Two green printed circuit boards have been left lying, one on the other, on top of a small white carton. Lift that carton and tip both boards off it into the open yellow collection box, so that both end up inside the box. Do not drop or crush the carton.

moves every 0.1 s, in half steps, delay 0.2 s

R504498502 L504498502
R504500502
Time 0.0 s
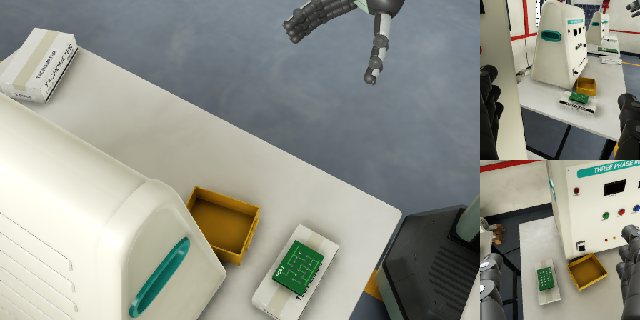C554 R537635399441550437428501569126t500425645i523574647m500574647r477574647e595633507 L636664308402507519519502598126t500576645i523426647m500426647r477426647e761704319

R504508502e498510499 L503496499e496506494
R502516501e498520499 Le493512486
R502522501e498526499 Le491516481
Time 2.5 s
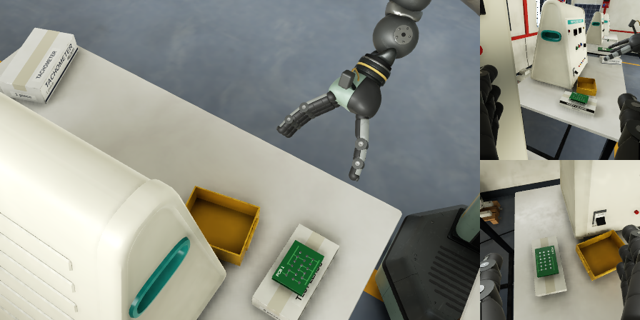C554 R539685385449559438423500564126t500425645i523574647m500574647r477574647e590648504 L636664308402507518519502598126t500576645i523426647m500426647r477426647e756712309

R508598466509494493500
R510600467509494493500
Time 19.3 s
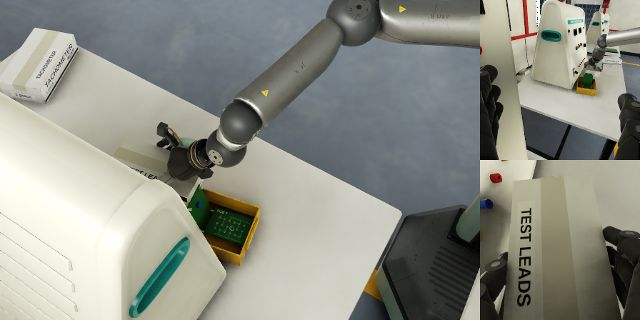C554 R460735409435572527538500593095t500441645i523553647m500553647r477553647e553651438 L636664308402507518519502598126t500576645i523426647m500426647r477426647e756712309

R531492485
R534494486
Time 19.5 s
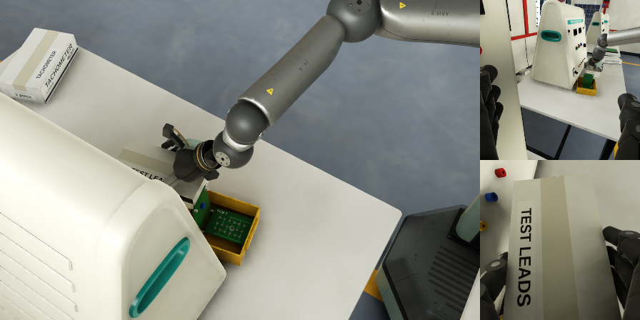C554 R462734407435571526537500593095t500441645i523553647m500553647r477553647e553650440 L636664308402507518519502598126t500576645i523426647m500426647r477426647e756712309

R534494486
R533496488
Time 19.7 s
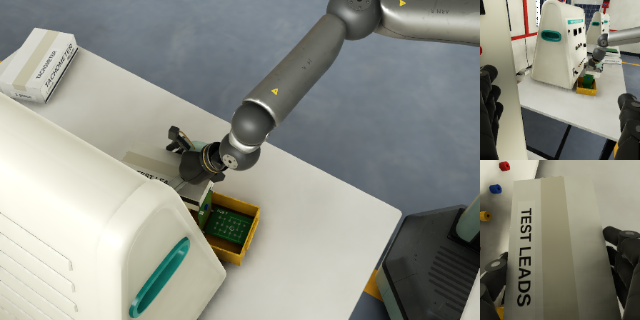C554 R466733406435571525536500593095t500441645i523553647m500553647r477553647e554650441 L636664308402507518519502598126t500576645i523426647m500426647r477426647e756712309

R533496488
R535496489
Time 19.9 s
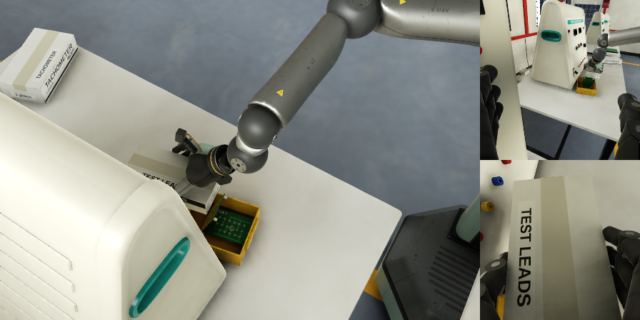C554 R469733404435571525536500593095t500441645i523553647m500553647r477553647e554650442 L636664308402507518519502598126t500576645i523426647m500426647r477426647e756712309

R533496490
R519496495
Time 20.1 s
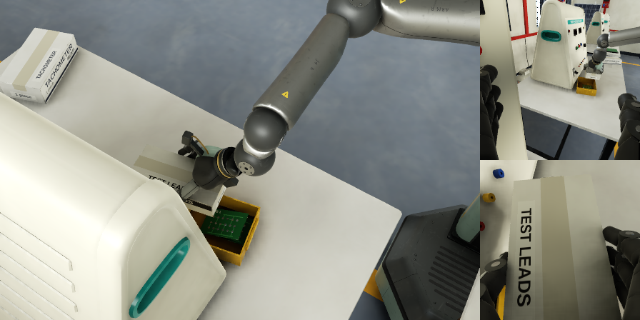C554 R473733403435571525536500593095t500441645i523553647m500553647r477553647e554649443 L636664308402507518519502598126t500576645i523426647m500426647r477426647e756712309

hold
R504496502
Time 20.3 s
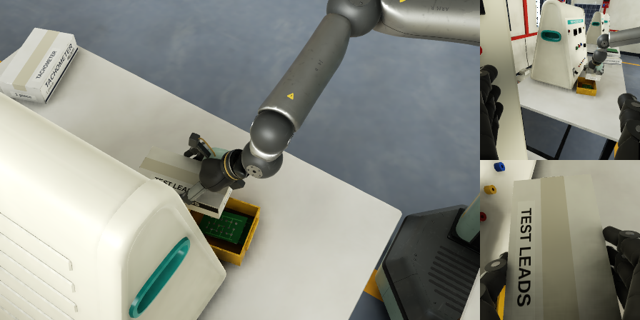C554 R475733402435571525536500593095t500441645i523553647m500553647r477553647e554649443 L636664308402507518519502598126t500576645i523426647m500426647r477426647e756712309

hold
R508494501
R529494499
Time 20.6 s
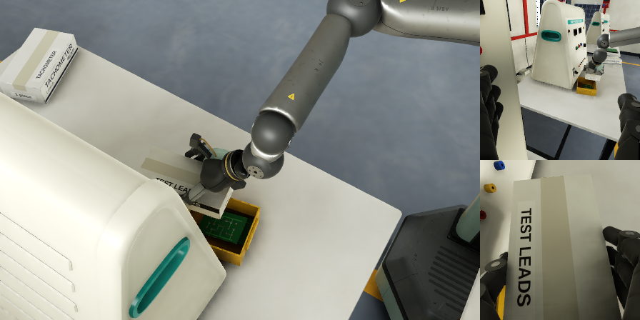C554 R476733402435571525536500593095t500441645i523553647m500553647r477553647e554649443 L636664308402507518519502598126t500576645i523426647m500426647r477426647e756712309

R552492496500498500500
R575492493500492500500e502490520
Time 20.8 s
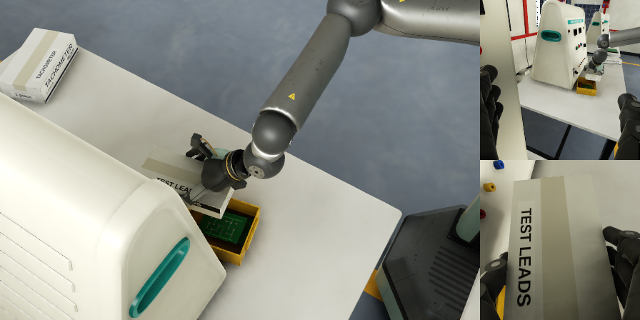C554 R477733402435571525536500593095t500441645i523553647m500553647r477553647e554649443 L636664308402507518519502598126t500576645i523426647m500426647r477426647e756712309

R590492489500486500500e505492528
R594494484501476498500
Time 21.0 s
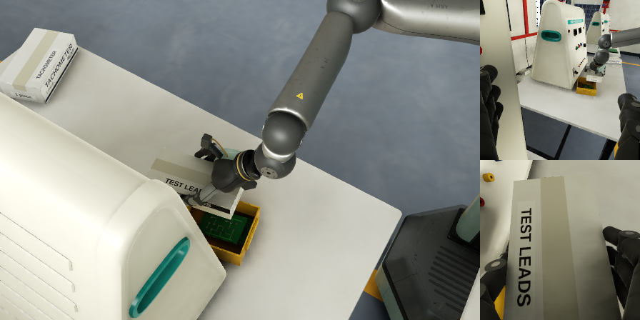C554 R483733401434571524535500594095t500441645i523553647m500553647r477553647e554649445 L636664308402507518519502598126t500576645i523426647m500426647r477426647e756712309

R593494481501466498500
R581496478500462500500
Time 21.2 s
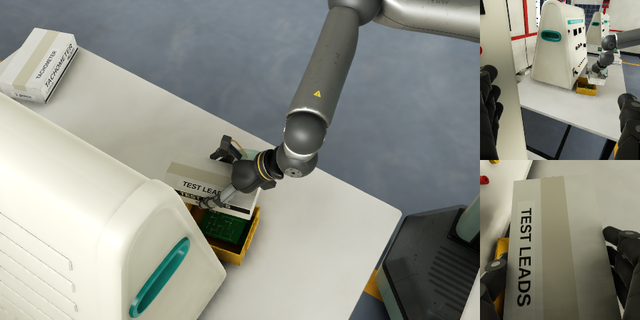C554 R493732400433571520528500596095t500441645i523553647m500553647r477553647e555648449 L636664308402507518519502598126t500576645i523426647m500426647r477426647e756712309

R572496474500462500500
R566496474500462500500
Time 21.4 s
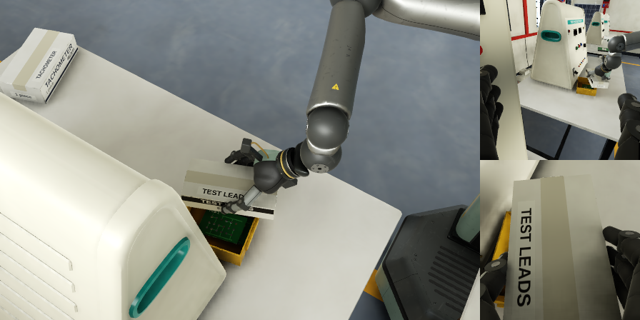C554 R502732397431571511515500599095t500441645i523553647m500553647r477553647e556649455 L636664308402507518519502598126t500576645i523426647m500426647r477426647e756712309

R562496472500462500500
R558498473500460500500
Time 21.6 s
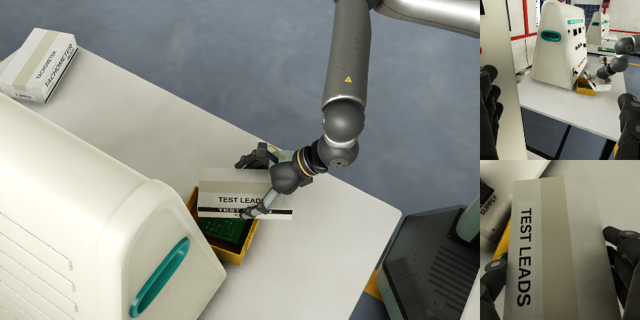C554 R510732394430571500500500600095t500441645i523553647m500553647r477553647e558650461 L636664308402507518519502598126t500576645i523426647m500426647r477426647e756712309

R553498473498462499500
R553496473498462499500
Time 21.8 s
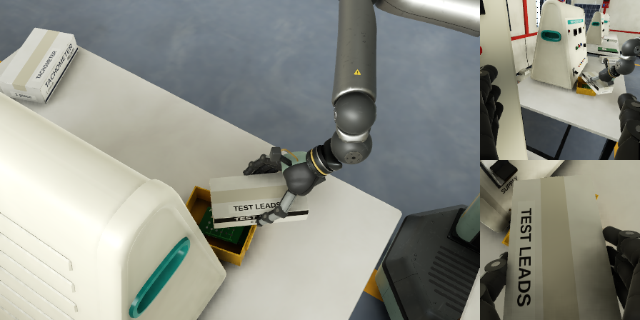C554 R516732391430571490486499599095t500441645i523553647m500553647r477553647e560652466 L636664308402507518519502598126t500576645i523426647m500426647r477426647e756712309

R552496470500460500500
R549498467500460500500
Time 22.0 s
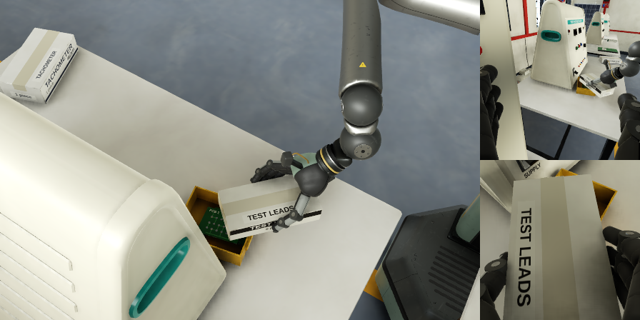C554 R522732388433571480472500596095t500441645i523553647m500553647r477553647e563653472 L636664308402507518519502598126t500576645i523426647m500426647r477426647e756712309

R546498463498462499500
R543500455498462499500
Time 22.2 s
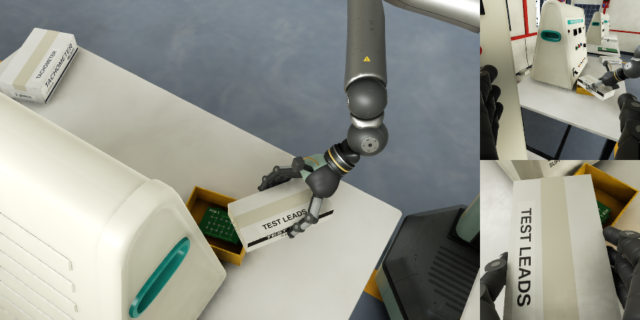C554 R527732384436571471457499590095t500441645i523553647m500553647r477553647e565655477 L636664308402507518519502598126t500576645i523426647m500426647r477426647e756712309

R537504449500462500500
R526512439500460500500
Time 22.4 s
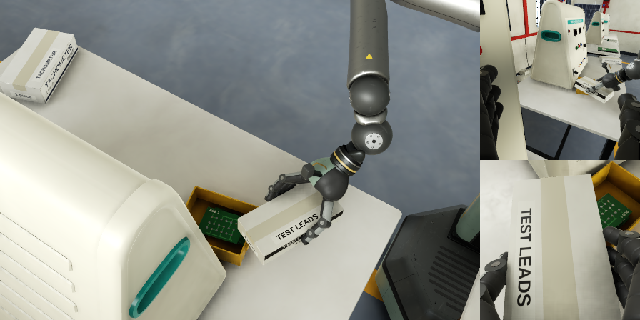C554 R533732378443572460442500582095t500441645i523553647m500553647r477553647e568655481 L636664308402507518519502598126t500576645i523426647m500426647r477426647e756712309

R513522434500460500500
R500544439500464500500
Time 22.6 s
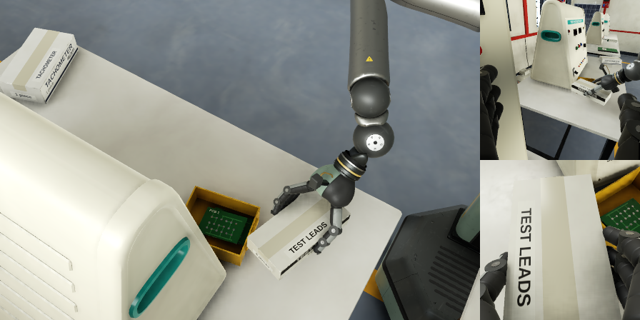C554 R536733373448572454434500575095t500441645i523553647m500553647r477553647e567655480 L636664308402507518519502598126t500576645i523426647m500426647r477426647e756712309

R494562449499470502500
R494568469499480502500
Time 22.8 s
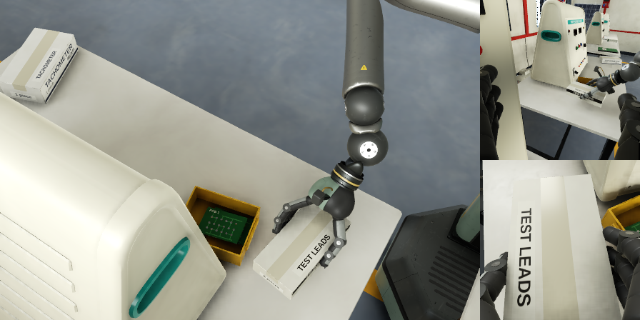C554 R537737365455572447423500564095t500441645i523553647m500553647r477553647e565655477 L636664308402507518519502598126t500576645i523426647m500426647r477426647e756712309

R499558487
R502544496
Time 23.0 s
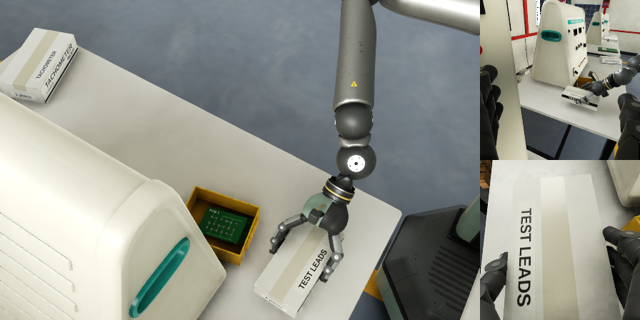C554 R536745360461572443417499556095t500441645i523553647m500553647r477553647e562655471 L636664308402507518519502598126t500576645i523426647m500426647r477426647e756712309

R502528501
hold
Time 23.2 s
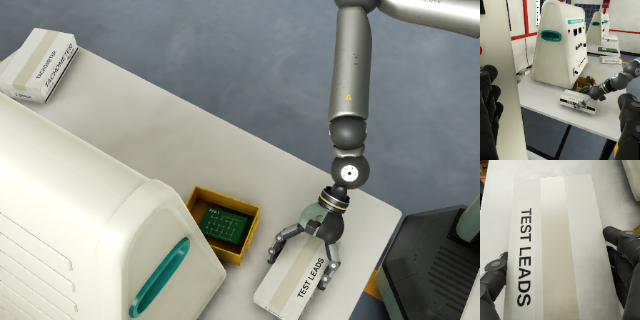C554 R536752359462572442416500555095t500441645i523553647m500553647r477553647e560656465 L636664308402507518519502598126t500576645i523426647m500426647r477426647e756712309

R502500501
hold
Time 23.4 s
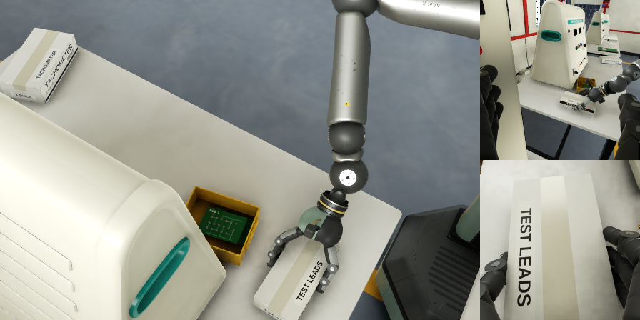C554 R536754359462572442416500555095t500441645i523553647m500553647r477553647e559657464 L636664308402507518519502598126t500576645i523426647m500426647r477426647e756712309

hold
Rt500508501i500496500m500496500r500494501
Rt500503500i500499500m500499500r500498500
R502496501t500499500i500501500m500501500r500501500
hold
R502494501t500499500i500501500m500501500r500501500
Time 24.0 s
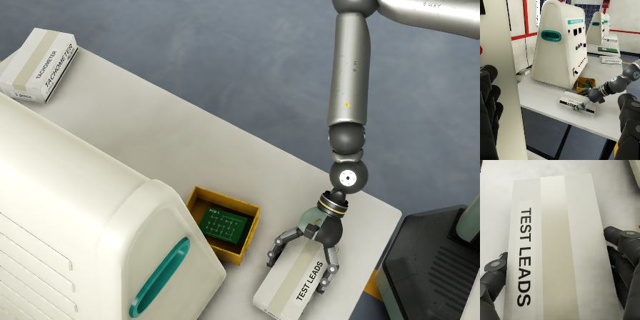C554 R536754359461572442416500555097t500440645i523554647m500554647r477554647e559657464 L636664308402507518519502598126t500576645i523426647m500426647r477426647e756712309

R502490501m500501500r500501500
R503480503t500498500i500503500m500503500r500503500
R506466507t500494500i500507500m500507500r500508500
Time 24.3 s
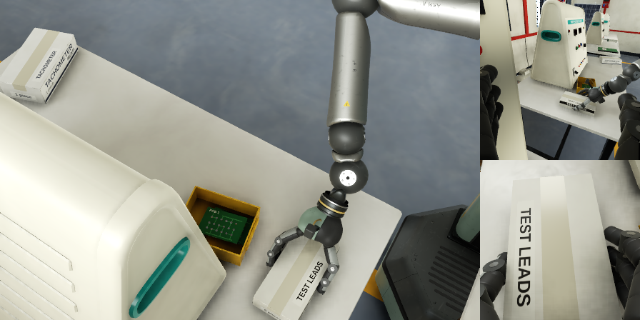C554 R536753359462572442416500555099t500439645i523555647m500555647r477555647e559657464 L636664308402507518519502598126t500576645i523426647m500426647r477426647e756712309

R511450516t500491500i500510500m500510500r500510500
R516438522t500494501i500511500m500511500r500511500
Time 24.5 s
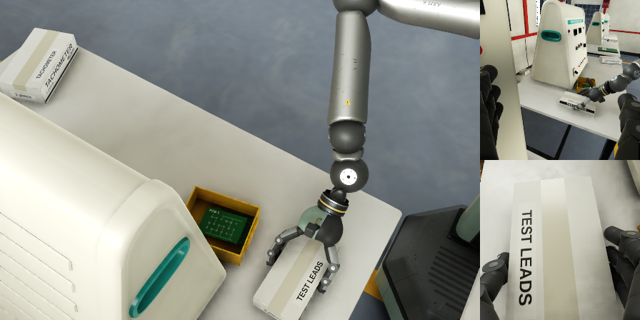C554 R536752359461572442416500555100t500438645i523556647m500556647r477556647e560656465 L636664308402507518519502598126t500576645i523426647m500426647r477426647e756712309

R525426537t500492500i500512500m500509500r500511500
R532422547t500495501i500508500m500508500
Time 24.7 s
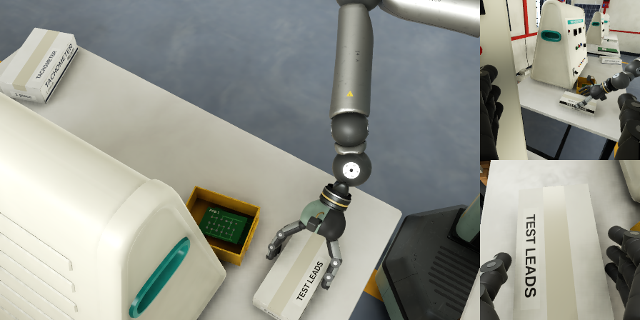C554 R537747360461572442416500555110t500434645i523561647m500562647r477562647e561656470 L636664308402507518519502598126t500576645i523426647m500426647r477426647e756712309

R536428553499500497500t500495500i500505500m500505500r500504500
R535440554
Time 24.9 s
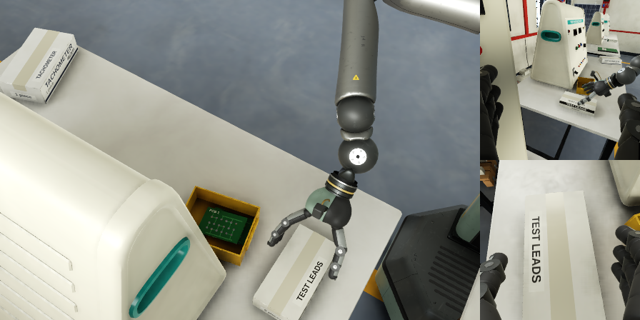C554 R539739364461572442416499555121t500430645i523569647m500569647r477570647e565655477 L636664308402507518519502598126t500576645i523426647m500426647r477426647e756712309

R531454548
R525468537
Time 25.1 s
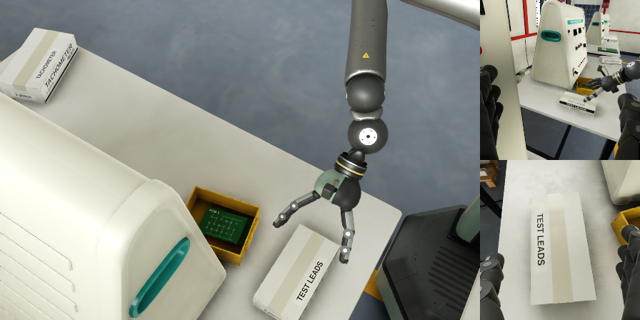C554 R543731370462571442416500555126t500426646i523574647m500573647r477573647e571655485 L637664308402507518519502598126t500576645i523426647m500426647r477426647e756712309

R515484520
hold
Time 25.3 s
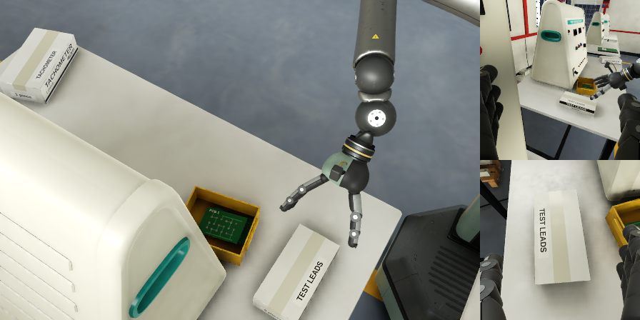C554 R546726376462572442416500555126t500425645i523574647m500574647r477574647e576655492 L637664308402507518519502598126t500576645i523426647m500426647r477426647e756712309

hold
hold
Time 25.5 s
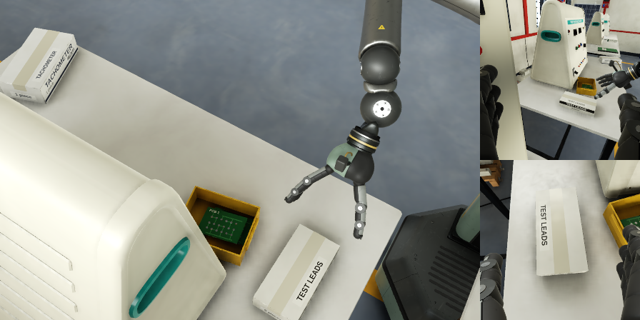C554 R548724378462572442416500555126t500425645i523574647m500574647r477574647e579655495 L637664308402507518519502598126t500576645i523426647m500426647r477426647e756712309

hold
hold
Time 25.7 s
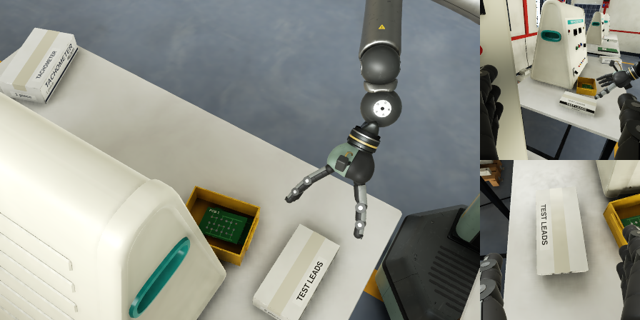C554 R548724378462572442416500555126t500425645i523574647m500574647r477574647e579655495 L636664308402507518519502598126t500576645i523426647m500426647r477426647e756712309

hold
R500500500
hold
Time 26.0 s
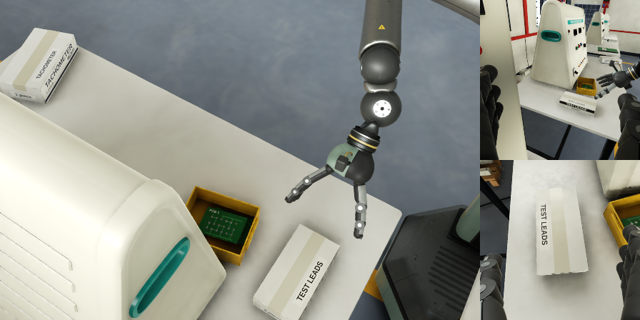C554 R548724378462572442416500555126t500425645i523574647m500574647r477574647e579655495 L636664308402507518519502598126t500576645i523426647m500426647r477426647e756712309

hold
hold
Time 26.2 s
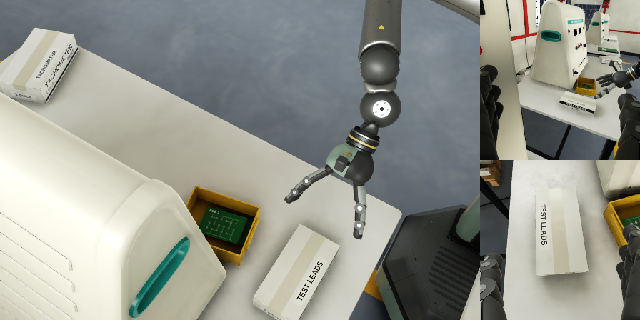C554 R547724378462572442416500555126t500425645i523574647m500574647r477574647e579655494 L636664308402507518519502598126t500576645i523426647m500426647r477426647e756712309

hold
hold
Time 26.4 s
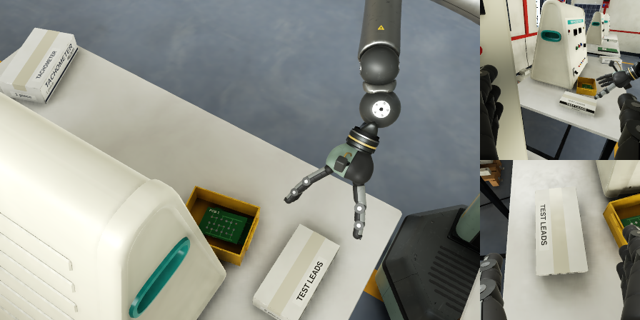C554 R547724378462572442416500555126t500425645i523574647m500574647r477574647e579655494 L636664308402507518519502598126t500576645i523426647m500426647r477426647e756712309

hold
hold
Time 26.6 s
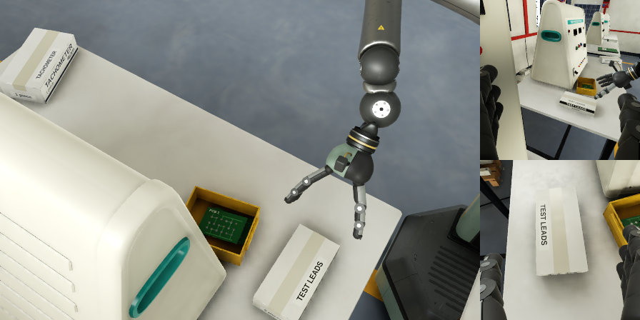C554 R547724378462572442416500555126t500425645i523574647m500574647r477574647e579655494 L636664308402507518519502598126t500576645i523426647m500426647r477426647e756712309

hold
hold
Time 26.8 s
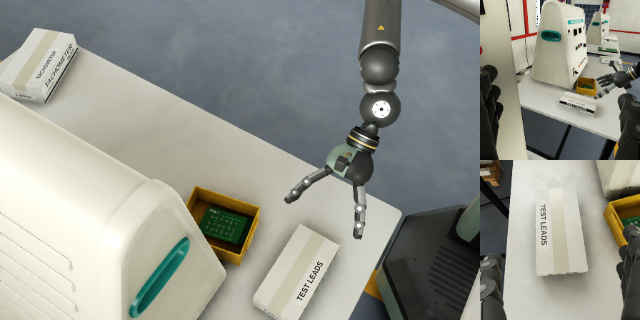C554 R547724378462572442416500555126t500425645i523574647m500574647r477574647e579655494 L636664308402507518519502598126t500576645i523426647m500426647r477426647e756712309

hold
hold
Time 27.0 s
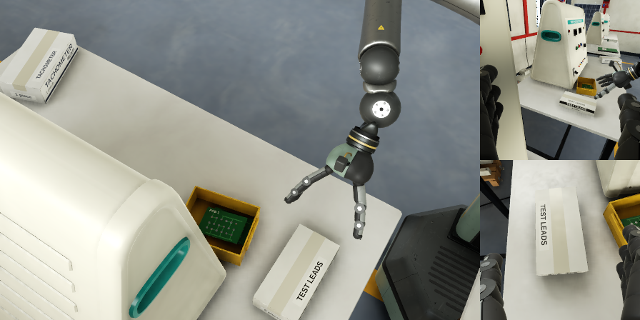C554 R547724378462572442416500555126t500425645i523574647m500574647r477574647e579655494 L636664308402507518519502598126t500576645i523426647m500426647r477426647e756712309

done
